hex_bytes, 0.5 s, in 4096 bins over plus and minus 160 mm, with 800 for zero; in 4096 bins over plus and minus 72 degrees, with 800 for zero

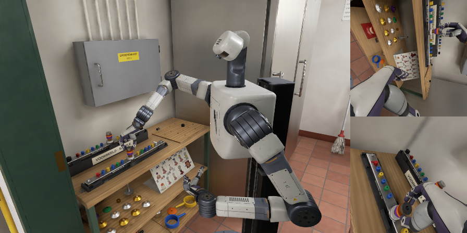R -285 557 1057, 0 100 0, -100 0 9, 32, tips 15 23 124, 24 71 126, 6 70 125, -10 41 66, -21 39 59. L 63 609 860, 23 -26 94, 67 -66 -34, 96, tips 15 12 123, 21 -106 124, 4 -106 125, -13 -107 122, -28 -104 102. Base. Camera 662, -2 34 94, 100 4 0

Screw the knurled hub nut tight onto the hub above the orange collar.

8038038018067F9A9BC128028307FD7F57D37FC7FD7DE7FE800800800800800800800800800800800800000800800800800800800800800800800800800800800800800800800
